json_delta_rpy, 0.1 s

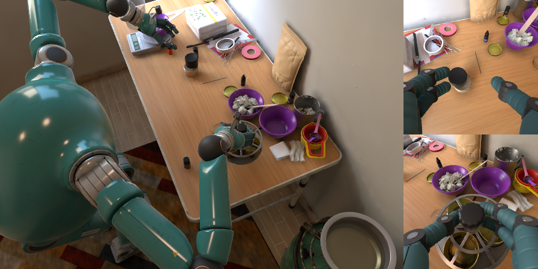R 527 -223 184, 68 37 -64, 48 -88 -1, 23, tips 0 -20 144, 12 19 146, -12 22 146. L 537 238 219, 64 -32 -70, -47 -88 -3, 55, tips 0 37 145, 12 -36 146, -12 -36 146. Base. Camera 163 -665 1030, 25 49 -84, 85 -52 -5

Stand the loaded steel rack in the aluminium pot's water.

{"right": {"position": {"x": 5.8, "y": -21.8, "z": -1.2}, "rotation": {"roll": -0.1, "pitch": 0.0, "yaw": -3.0}, "grip": 0.07}, "left": {"position": {"x": 1.4, "y": 0.5, "z": 0.6}, "rotation": {"roll": -0.9, "pitch": -0.1, "yaw": 1.6}}}
